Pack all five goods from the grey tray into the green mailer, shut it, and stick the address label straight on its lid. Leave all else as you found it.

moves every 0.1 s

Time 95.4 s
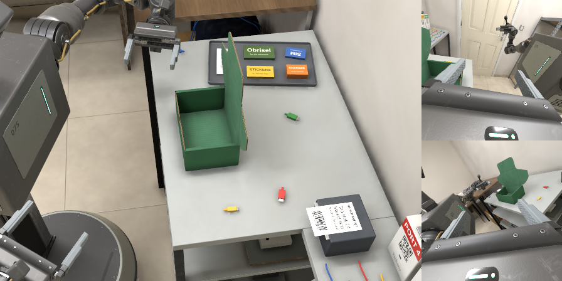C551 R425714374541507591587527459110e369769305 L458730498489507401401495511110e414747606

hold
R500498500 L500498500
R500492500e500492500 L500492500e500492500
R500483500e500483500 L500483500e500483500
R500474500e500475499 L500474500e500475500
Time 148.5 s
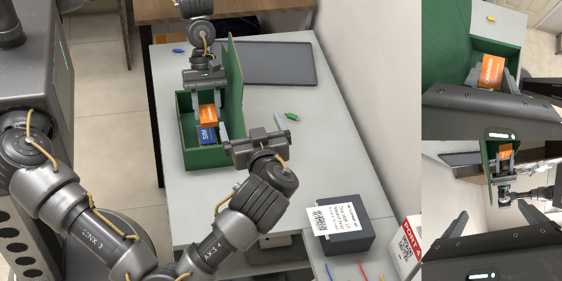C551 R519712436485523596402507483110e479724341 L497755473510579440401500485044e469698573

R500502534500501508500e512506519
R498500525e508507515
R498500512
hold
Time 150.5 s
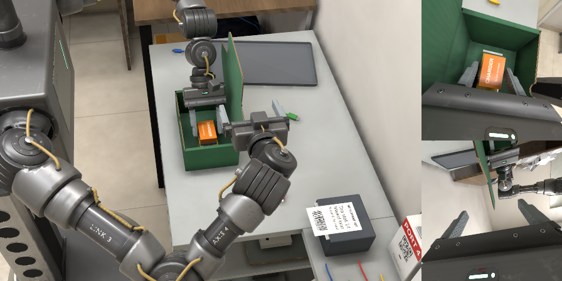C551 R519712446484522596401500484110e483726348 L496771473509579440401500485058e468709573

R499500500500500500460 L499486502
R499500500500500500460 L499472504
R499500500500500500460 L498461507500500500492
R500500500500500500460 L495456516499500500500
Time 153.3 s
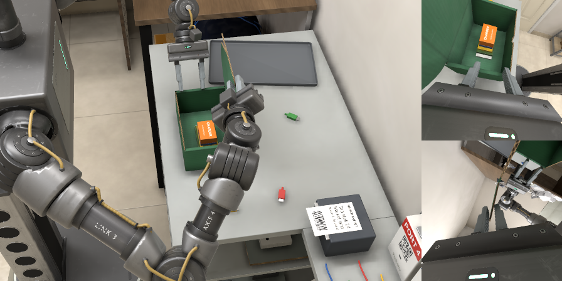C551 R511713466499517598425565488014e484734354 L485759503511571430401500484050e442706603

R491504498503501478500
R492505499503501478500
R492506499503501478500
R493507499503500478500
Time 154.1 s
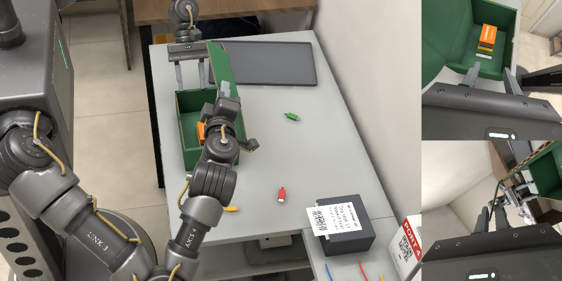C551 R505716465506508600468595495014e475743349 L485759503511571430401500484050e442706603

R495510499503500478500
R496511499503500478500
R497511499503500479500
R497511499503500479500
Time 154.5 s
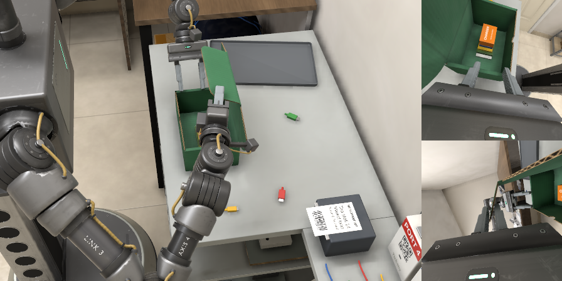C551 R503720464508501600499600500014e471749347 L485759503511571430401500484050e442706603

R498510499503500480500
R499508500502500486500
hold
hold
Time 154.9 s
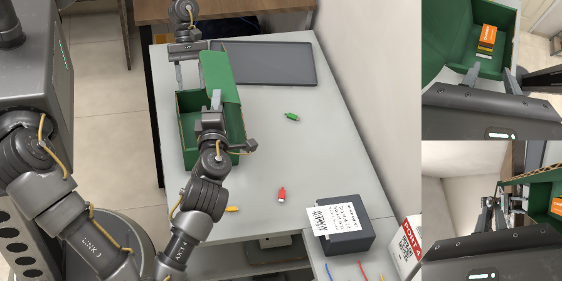C551 R502722464507497600515599502014e468752347 L485759503511571430401500484050e442706603

R502501500500500500490
hold
hold
R501497500501500499503
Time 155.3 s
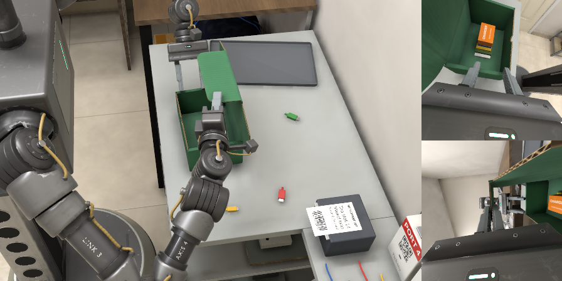C551 R502723465507499600513599500006e468752347 L486758503512571430401501484050e442706603

R501496499
hold
hold
hold
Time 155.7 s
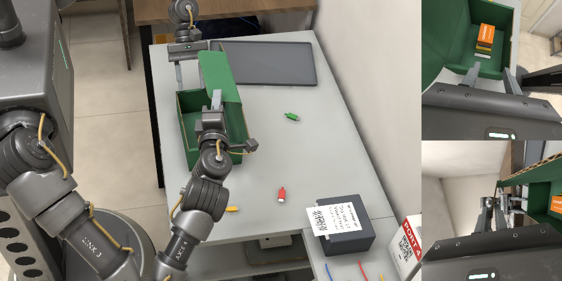C551 R502722464508498600515599501014e468752347 L485759503511571430401500484050e442706603

R501500500500500500500 L500500500500500500500
hold
hold
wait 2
R499501499500500500497 L500502500
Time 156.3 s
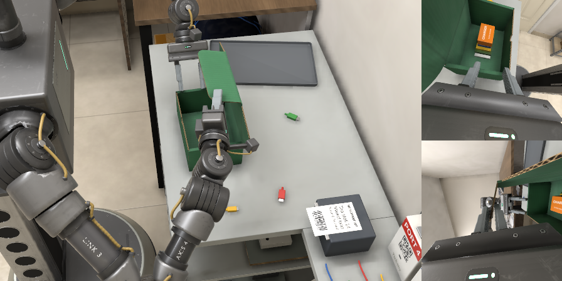C551 R503722464508498600515599501014e468752347 L485759503511571430401500484050e442706603

R499502499501500499496 L500504500500501500500
R499505499502500492509
R499507499503500484500
R499510499504500479500
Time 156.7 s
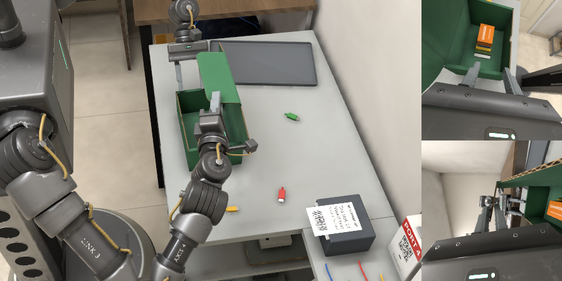C551 R502724464507495600527596503014e466753347 L485759503511570430401500485050e442706603

R500511499503500479500
R501511499503499480500
R501510499503500482511
R501508500502500486500
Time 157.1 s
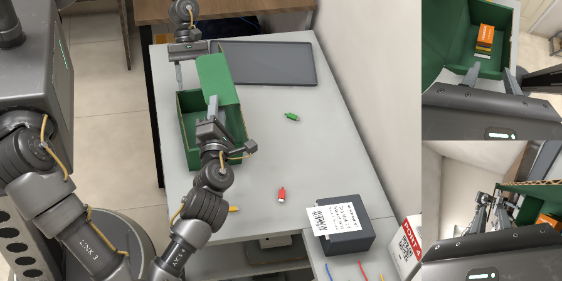C551 R502728464505489599550586507025e463757347 L485759503511570430401500485050e442707603

R500505500501500491500
R501503500
R501502499
R502501494500500501500
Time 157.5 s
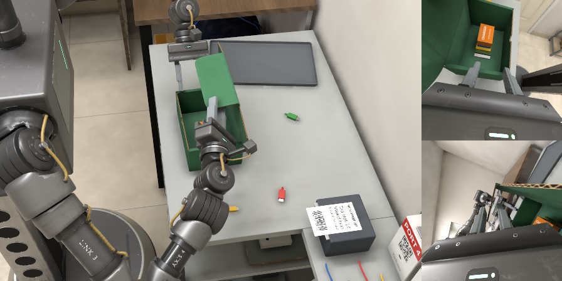C551 R502728464504488599555583508025e463758347 L485759503511570430401500485050e442707603

R503499486500500503500
R504497473499500508500
R506495462498499510500
R507494464494497504500
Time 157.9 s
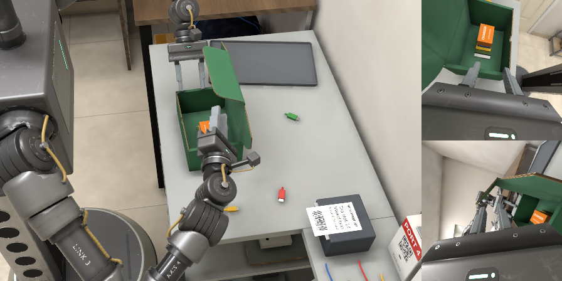C551 R503727453504490599547588507024e459754340 L485759503511570430401500485050e442707603

R507494474491494496500 L500503500
R507494486488492489500 L500497500
R506495492487491487500 L500490501
R506494493487491486500 L501484501
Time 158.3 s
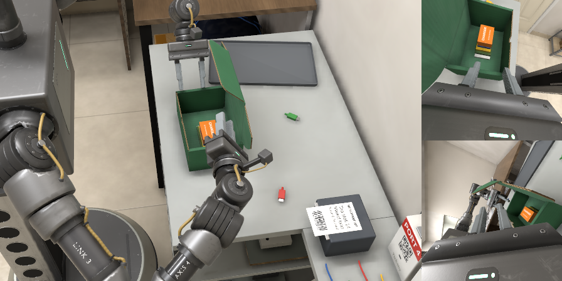C551 R506725447494505600558582499024e464743335 L486757504511571430401500485050e442706603

R505495492488491486500 L501480502501500500482
R505495492488491486500 L503472508503500500500
R506495492488491485500 L506464516506500501500
R506496493487491485500 L511457526509500501500
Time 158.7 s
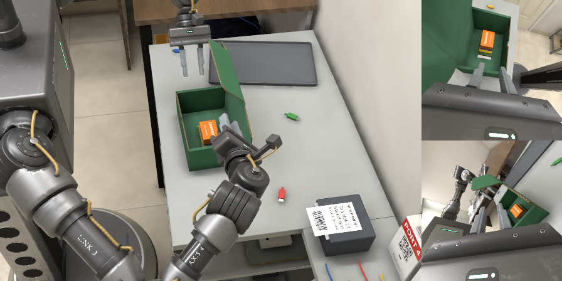C551 R508723444485522596572569495024e472731336 L487746507510574434401500485032e442699603

R506496492487491485506 L514455533512500501500
R506496492487492486500 L517454536513500501500
R506497492488492486500 L521458535513500501500
R506500495488491486500 L530471529510500501500e510466484
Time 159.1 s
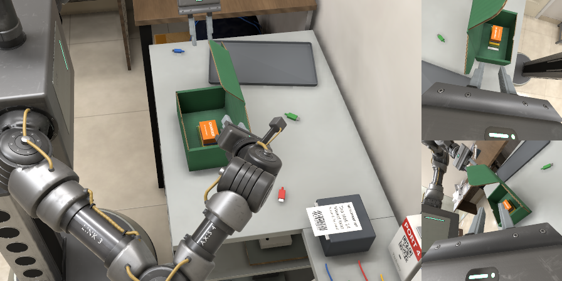C551 R510722442481539590583555494030e479718339 L493731519510583444401502485032e442683601

R507502497487491486500 L537486522507500501500e515476481
R507504499487491486500e514466513 L535499513503500500497e516489483
R507506499487491486500e511464511 L525503507e512495488
R506506499488491485500e508463509 L513504503
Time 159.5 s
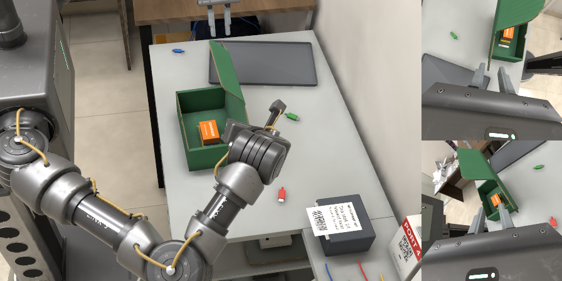C551 R513723441480556580593538497030e484706344 L505728525509586449401502485029e447677595

R505506499488491485500e508466510
R506505499487492485500e507465512
R507506499487492486500e506465514
R508506499487492486500e504464513 L500500500
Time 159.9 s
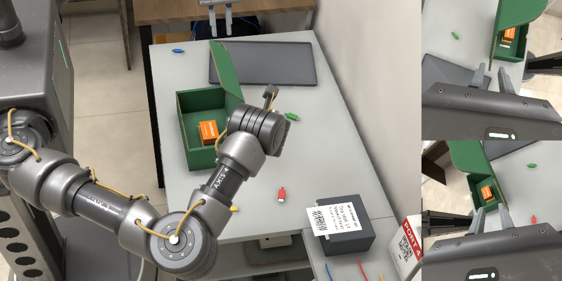C551 R516726440485573566598517504030e487692348 L506728525510586449401502485029e448677595

R508506499488491486500e503468513
R507504499489492487500e502470513
R506504499490493488500e501473512
R504503499492495491500e500480509
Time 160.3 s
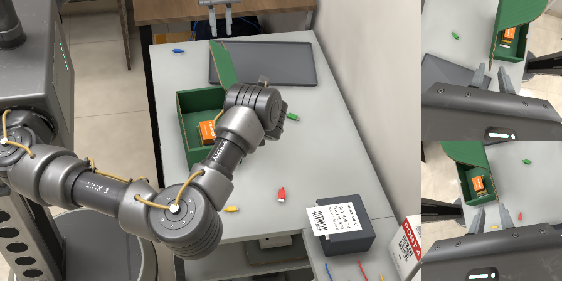C551 R518728440492584554599502513030e487681353 L506728525510586449401502485029e448677595

R503501499495496494500
hold
R501500500
hold
hold
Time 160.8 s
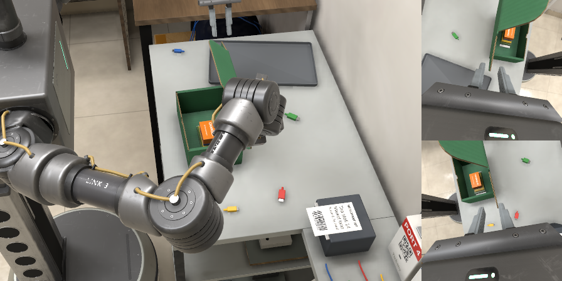C551 R519728440493586551599499515030e488678355 L506728525510586449401502485029e448677595

hold
R502504504500499500500 L500505498500499501500
R505509508500498499500 L500511496500498501500
R506517513 L501519491500497501500
R505522516500498500470 L503522489500497500471
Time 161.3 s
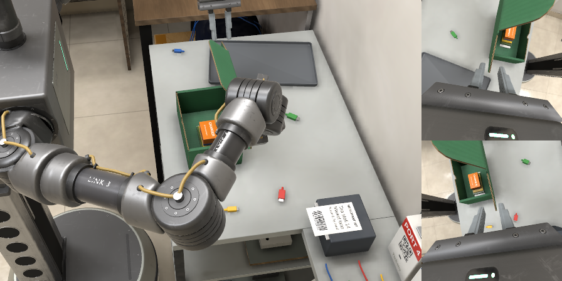C551 R520730442493586551599498517030e489679357 L506731524510586450401501483029e448679595

R502522515 L503521488
R500516510 L502515491
R499509505 L500508494
L499503498
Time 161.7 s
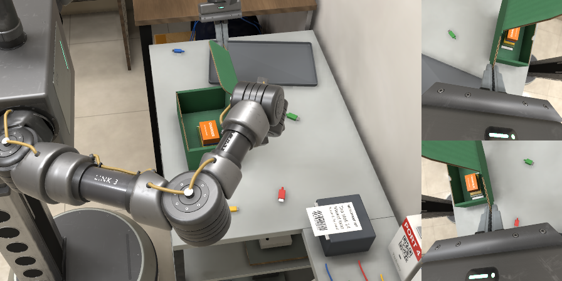C551 R521737447492586551598498518003e492683360 L507737521511586450402501481002e450682594

hold
R500502501
R500502501500502500500 L500503499500499500500
R498502501500505500500 L499503498500496500500
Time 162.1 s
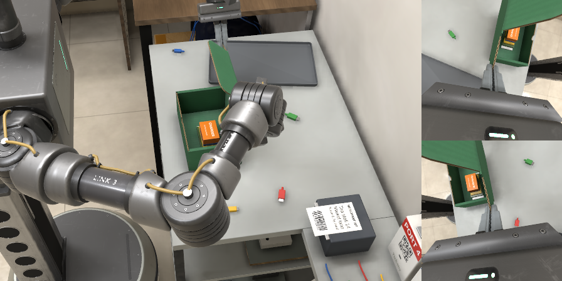C551 R521737447492586551598498518002e491683360 L507737521511586450402502481002e450683594

R496502501500509500500 L496503497500491500500
R494502501500513500500 L494503497500487501500
R493502501500517500500 L493503496500483501500
R492502501500519500500 L492503495500481501500
